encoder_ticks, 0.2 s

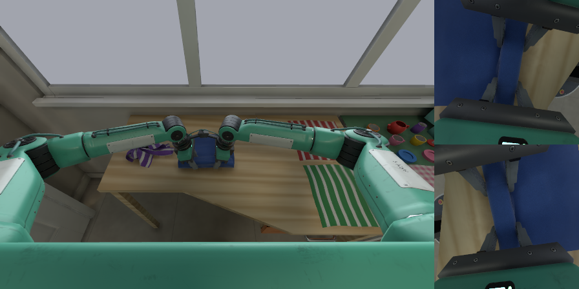R joints 64 24 -88 95 72 -70 -19, 532 4 759, -3 25 -97, 100 1 -3, 40. L joints 63 37 -87 102 74 -69 -25, 529 93 760, -3 -26 -97, -100 -1 4, 40. Torso joints 612. Base. Head 0 52. Camera 130 0 1396, 61 0 -79, 0 -100 0
2780,2318,1044,3134,2863,1246,1832,40,2769,2466,1058,3206,2895,1264,1764,40,612,0,0,2048,2047,2639

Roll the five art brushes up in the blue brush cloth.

2779,2310,1053,3105,2909,1230,1806,38,2770,2456,1064,3178,2941,1245,1740,38,612,0,0,2048,2047,2639
